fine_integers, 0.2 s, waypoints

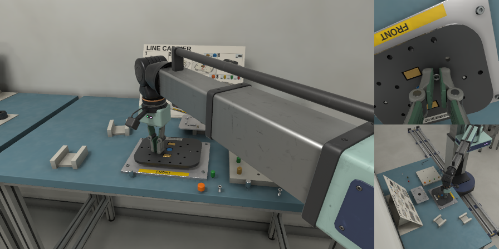R 553 -600 894, 0 0 -100, 94 -34 0, 8. Base. Camera 385 -22 1279, 12 -88 -46, -99 -14 0
55284,-60042,89432,-25636,-18093,20,765,0,0,0

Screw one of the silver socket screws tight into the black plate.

55308,-60035,89438,-30011,-9154,0,0,-20,0,0
